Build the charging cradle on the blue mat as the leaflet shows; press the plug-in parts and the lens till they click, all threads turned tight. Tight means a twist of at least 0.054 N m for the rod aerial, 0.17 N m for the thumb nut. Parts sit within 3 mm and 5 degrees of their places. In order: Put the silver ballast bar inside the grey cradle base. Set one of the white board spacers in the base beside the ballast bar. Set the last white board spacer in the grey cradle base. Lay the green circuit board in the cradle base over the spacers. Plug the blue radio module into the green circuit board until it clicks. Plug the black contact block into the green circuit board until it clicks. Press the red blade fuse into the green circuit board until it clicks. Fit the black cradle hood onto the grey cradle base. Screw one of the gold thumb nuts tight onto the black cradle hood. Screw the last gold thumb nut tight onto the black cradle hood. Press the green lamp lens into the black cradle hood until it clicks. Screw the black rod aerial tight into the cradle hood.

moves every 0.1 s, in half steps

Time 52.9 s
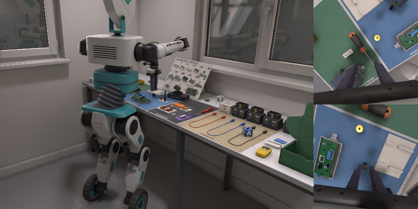C519 R496648745500600500562500578030e543552693 L440639768500600500521500402057e364569765

L498500501
hold
R500502500
R499520498500504500500
R500538496500508500500
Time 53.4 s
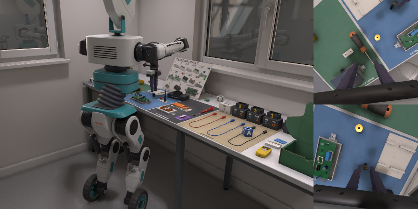C519 R496651745500600500564500577030e543553694 L439639768500600500522500402057e364569765

R501538497
R499528498
R498514501
R500504500
hold
R502500499500500500470
hold
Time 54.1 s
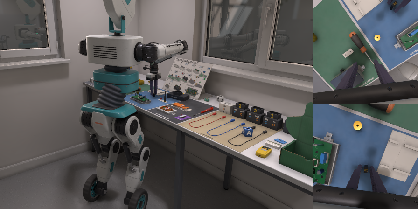C519 R496656744500600500565500576030e542557694 L439639768500600500522500402057e364569765

R500500500
hold
hold
hold
hold
hold
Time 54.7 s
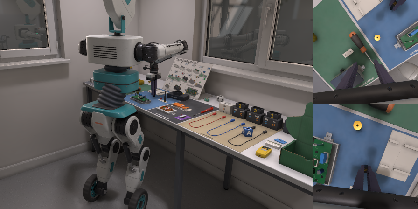C519 R496656744500600500565500576011e542557694 L439639768500600500522500402057e364569765

R500472500500502500500
R499440498
R493414493501504502500
R484404482500508500500e507442484
R460426454500510500500e500446488
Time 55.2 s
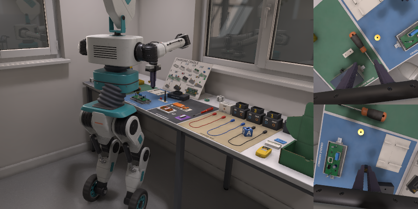C519 R493637741500600501569499573011e544547691 L439639768500600500522500402057e364569765

R435460427498508501500
R425482415498508501500
R424492413498508501500
R426508416498508501500
R433524427498510501500e463496531
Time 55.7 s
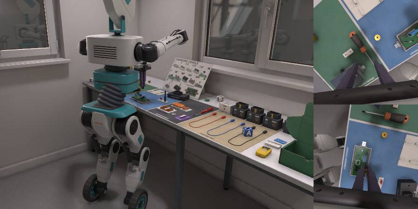C519 R473635718500600501574500567011e540540693 L439639768500600500522500402057e364569765

R456544452498508501500e469512529
R484554482500504500500
R497540495
R500520500
R500508500
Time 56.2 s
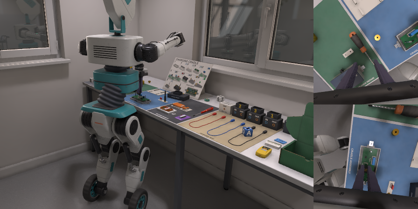C519 R469644714500600501576500565011e536545698 L439639768500600500522500402057e364569765

hold
hold
hold
R500516500
R502530499
R502528499
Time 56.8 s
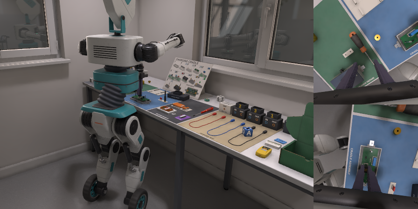C519 R470648714500600501576500565011e535547699 L439639768500600500522500402057e364569765

R500518500
hold
R500504500
hold
hold
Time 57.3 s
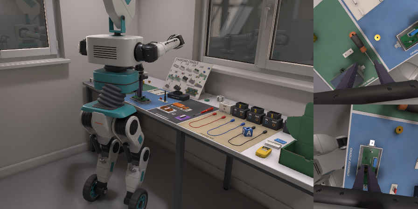C519 R470650714500600501576500565011e535549699 L439639768500600500522500402057e364569765

R500506500
R501512497
R501518497
R502522496
hold
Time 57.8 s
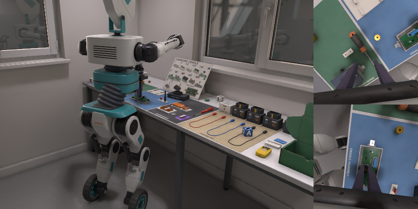C519 R469651714500600501576499565011e535549699 L439639768500600500522500402057e364569765

hold
R502510499
R500502500498500501510
R500500500498500501508
hold
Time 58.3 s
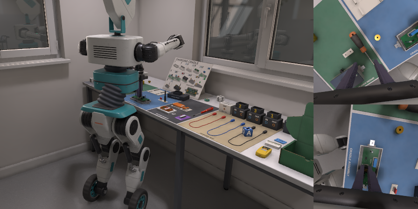C519 R469651714500600500576500565021e535549699 L439639768500600500522500402057e364569765

hold
R500496500
R500474500
R504450502500500500505
R527434505
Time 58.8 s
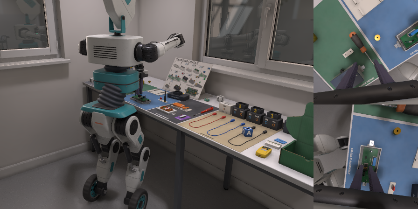C519 R470645714500600500576500565019e536546698 L439639768500600500522500402057e364569765

R553434505
R579460509500502500500e559474437
R600492513e562492430
R608508515e560504427
R606512514
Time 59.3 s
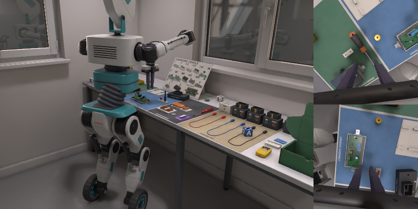C519 R492637717499600501577500564024e552541680 L439639768500600500522500402057e364569765

R595530512
R577550510499502498500
R546556506
R515550502
R500530500 L500500500
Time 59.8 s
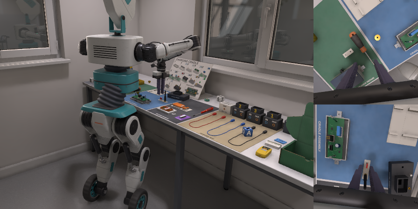C519 R509648719499600500577501564024e559548672 L439639768500600500522500402057e364569765

hold
hold
hold
R505518504
R509536506500498500500
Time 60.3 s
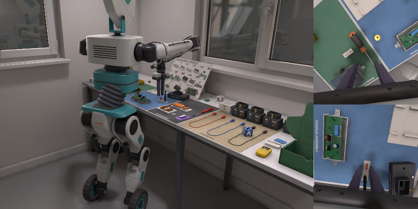C519 R509651719500600500577500564024e558550673 L439639768500600500522500402057e364569765

R507536503
R503524501e495504510
R499512498e495498508
R500504500e500502500
hold
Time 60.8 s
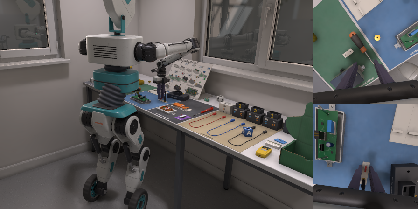C519 R510657719500600500577500564024e558552675 L439639768500600500522500402057e364569765

R500500500500500500476
hold
hold
hold
hold
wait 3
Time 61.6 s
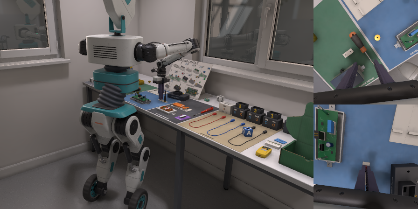C519 R510657719500600500577500564004e558552675 L439639768500600500522500402057e364569765

R500472500
R498442501
R491418496501500497500
R479408492502500496500
R445428480502500496500e482456513
